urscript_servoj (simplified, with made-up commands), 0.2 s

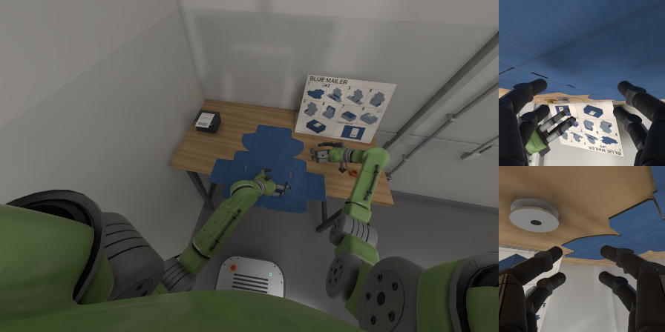R joints 24 14 28 60 79 -97 -125, 666 -250 939, 56 57 -60, -69 73 5, 44, tips 18 -30 147, 18 30 146, -18 29 146, -18 -29 146. L joints -29 -39 54 86 23 -59 -84, 484 -58 918, 63 -47 -62, 60 80 1, 84, tips 18 50 146, 18 -50 147, -18 -50 147, -18 50 147. Torso joints 745. Base. Head 8 56. Camera 103 9 1580, 55 8 -83, 14 -99 0
right: servoj([0.4125, 0.2394, 0.4904, 1.0393, 1.3707, -1.6918, -2.1825])
right: rq_move(165)
right: set_thumb([0.018, -0.030, 0.147])
right: set_index([0.018, 0.030, 0.146])
right: set_middle([-0.018, 0.029, 0.146])
right: set_ring([-0.018, -0.029, 0.146])
left: servoj([-0.5101, -0.6803, 0.9492, 1.5037, 0.4061, -1.0224, -1.4709])
left: rq_move(85)
left: set_thumb([0.018, 0.050, 0.146])
left: set_index([0.018, -0.050, 0.147])
left: set_middle([-0.018, -0.050, 0.147])
left: set_ring([-0.018, 0.050, 0.147])
set_torso([0.745])
set_base([0.000, 0.000, 0.0000])
set_head([0.1407, 0.9765])

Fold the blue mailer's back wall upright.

right: servoj([0.4343, 0.3284, 0.4186, 0.9430, 1.4859, -1.7069, -2.3206])
right: set_thumb([0.018, -0.030, 0.146])
right: set_middle([-0.018, 0.030, 0.147])
right: set_ring([-0.018, -0.030, 0.147])
left: servoj([-0.5077, -0.6669, 0.9199, 1.4841, 0.4081, -0.9769, -1.5032])
set_base([0.000, 0.000, -0.0002])
